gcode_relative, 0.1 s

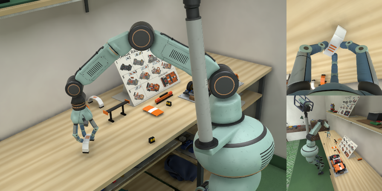R 402 402 77, -6 -3 -100, 81 59 -6, 35, tips 0 -26 146, 21 13 146, -21 14 146. Base. Camera -700 1140 928, 63 -63 -45, -73 -68 -5

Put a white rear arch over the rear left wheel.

G91 G1 X-0.2 Y-0.3 Z1.7 A0.0 B0.0 C0.0 S20.2
